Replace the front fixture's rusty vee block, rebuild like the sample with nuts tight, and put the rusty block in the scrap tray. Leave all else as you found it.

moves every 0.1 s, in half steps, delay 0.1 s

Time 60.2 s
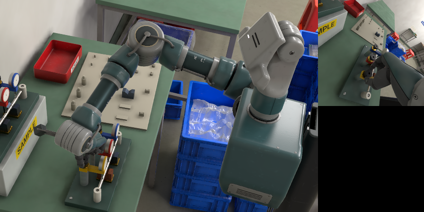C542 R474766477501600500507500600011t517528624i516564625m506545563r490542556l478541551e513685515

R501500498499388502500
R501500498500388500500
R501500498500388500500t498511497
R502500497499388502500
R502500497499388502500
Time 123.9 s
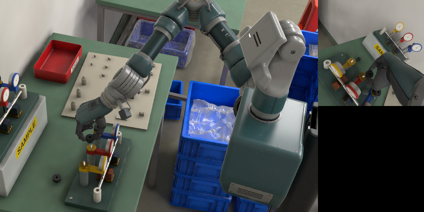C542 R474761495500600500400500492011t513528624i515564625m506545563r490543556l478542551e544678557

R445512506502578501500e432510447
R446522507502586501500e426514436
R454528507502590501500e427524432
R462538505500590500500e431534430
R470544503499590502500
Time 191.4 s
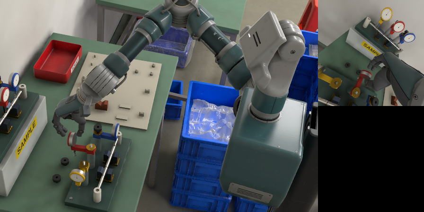C542 R462761497510599498403511520027t515525624i524567625m507567625r490540566l478539560e535679550

R504530498t500503500i500495500m500495500
R504518498t500503500i500495500m500495500
R504506498500498500500t500503500i500495500m500494500
Rt500504500i500494500m500494500
Ri500500499m500500499
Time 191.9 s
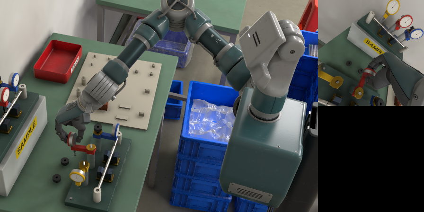C542 R463765497511599498402511519016t515530624i524561626m507561626r490540566l478539560e534681550

Rt500504500i500500499
Rt500504500
Rt500504500
Rt500504500i499500500
Rt500503499i499498499m499498499
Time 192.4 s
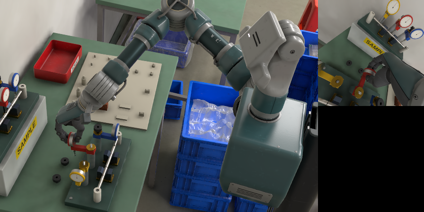C542 R463765497511599498402511519013t515535624i524563625m507563625r490540566l478539560e534681550

Rt501507497i499495498m499495498r500500498l501500498
R504494498501502505500t501511496i499493498m499493498r500500497
R507488497501502510500m500494498r500500497l501500497
R508482495501500510500r500500497
R505480496501500505500m500496498r500500497l501500497
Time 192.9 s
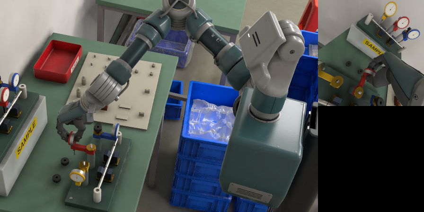C542 R464763497505600499402506519011t515535624i523561625m506561625r490540562l479539556e536680551

R502480497r500500497
R502480497r500500497l500500498
R502486497r500501497l500500498
hold
Rl500501498
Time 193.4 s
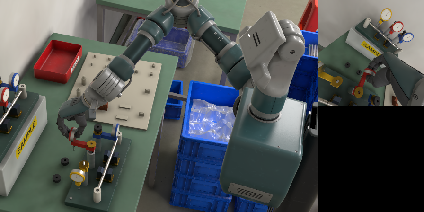C542 R464760496505600499402505520011t515535624i523561625m506561624r491541558l479539552e536678551

Rr499501498
hold
R501498498500498500500
R501498498498498499500r500502499l500501499
R501492498
R501484498
R502476497
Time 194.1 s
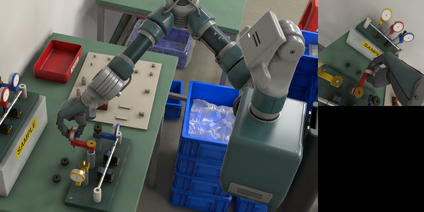C542 R464759497505600498402506519011t515535624i523561625m506561624r490543556l478541551e537678552

R502472497501502498500
R503478502501520498500
R507486507500542500500e490484482
R513494510500560500500e482484472
R516494512500574500500e476484467
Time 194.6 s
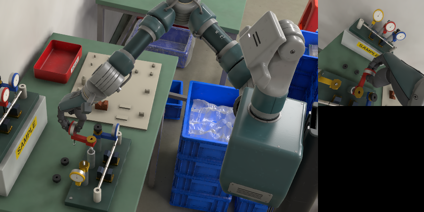C542 R465754498505600497408506539011t515535624i523561625m506561624r490543556l478541551e536674548

R520494512500582500500
R526496511501584498500t500511497m500496499l500501500
R531498507501582498500
R535496505501582498500
R537496501500584500500
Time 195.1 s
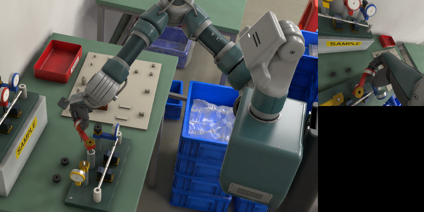C542 R471753501502600494460506592011t514535624i523561625m506561625r490543556l478542551e529672539

R539498498500584500500
R541500494499582497500e481508477
R541500490499582497500e485508482
R539498486500582500500e487512487
R535500484500582500500e490514494
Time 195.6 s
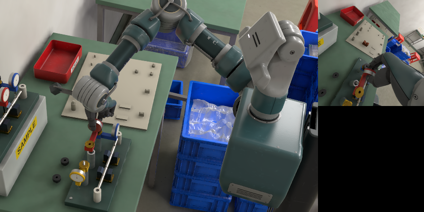C542 R481753500497600495536506593011t514535624i523561625m506561625r490543556l478542551e525674535

R534500483498584499500e493516500
R531502479498584499500e497514505
R527502479498582499500e500512507
R521502478500582500500
R516502477500582500500
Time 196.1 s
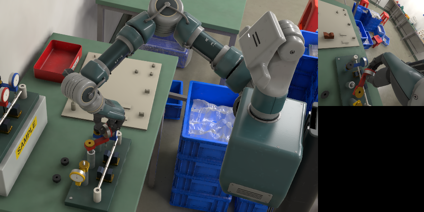C542 R489754496494600498591506541011t514535624i523561625m506561625r490543556l478542551e524677536

R512500477498578499500
R508500479498566499500
R505500484500550500500
R502500489500526500500
hold
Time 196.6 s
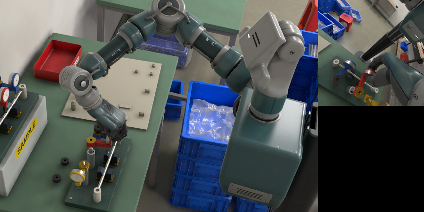C542 R491754491495600502598505483011t514535624i523561625m506561625r490543556l478542551e526679540

hold
hold
R503500502497504505500
R504504505496508507500
R505508503497506505500
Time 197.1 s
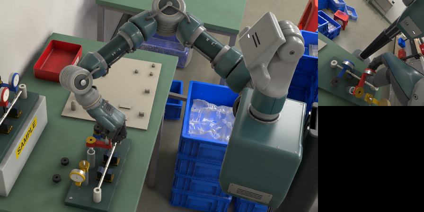C542 R491755492493600500598507479011t514535624i523561625m506561625r490543556l478542551e528680542

R503514499
R502518497
R500518496
R501512498
R501508498
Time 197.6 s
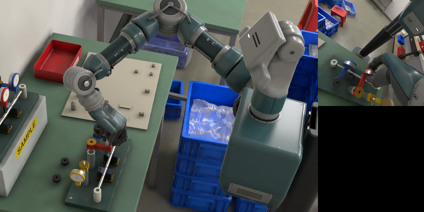C542 R491759492492600499597508478011t514535624i523561625m506561625r490543556l478542551e528682543

Rt501511496i500496499m500495498
hold
hold
hold
hold
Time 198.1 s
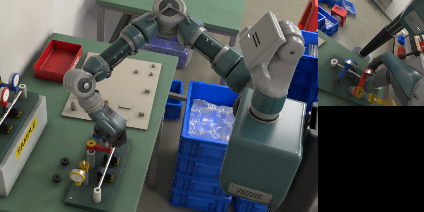C542 R491760492492600499597508478011t514535624i524561625m507561625r490543556l478542551e528682543

hold
R502496497499502497500
R500496496500502496500
hold
R502502497
R503504499500500500500
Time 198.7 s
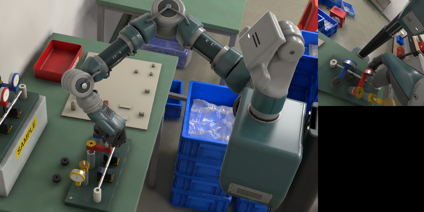C542 R491760492494600500597506477011t514535624i524561625m507561625r490543556l478542551e527683542

R503504499
R501504498e496498495
R499506497
R500506496
R502510497
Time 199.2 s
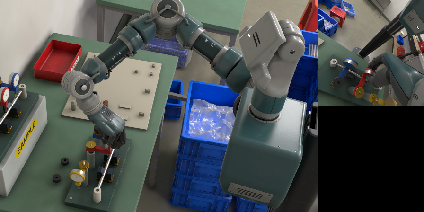C542 R491762492494600499597506477011t515535624i524561625m507561625r490543556l478542551e526683542

R501510498
R501510498
hold
hold
hold
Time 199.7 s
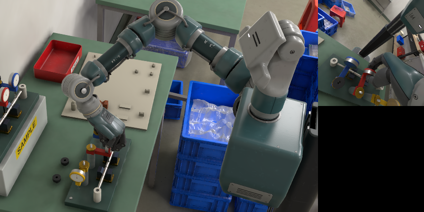C542 R491764492494600499597506477011t515535624i524561625m507561625r490543556l478542551e526684542

Rt502509497
R501500498t501504499i500498500m500498499
Rt500499500i500501500m500501500
hold
R501498498t500499500i500502500m500502500
R502492497t500498500i500503500m500502500
R500472496t500495500i500505500m500505500
R496454491500508500500t500491500i500507500m500507500r500499502l500499501
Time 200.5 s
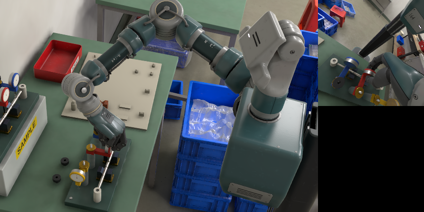C542 R491761492494600499597506477019t515531624i524565625m507565625r490543556l478542551e526683542

R484460469501540498500t500492500r500498506l501498505
R469476446502572497500r500498504l501498504
R461490434502586497500r500498506l501499506
R457498432502590497500r500499505e494492487
R457500432503592499500r500499505l500499504
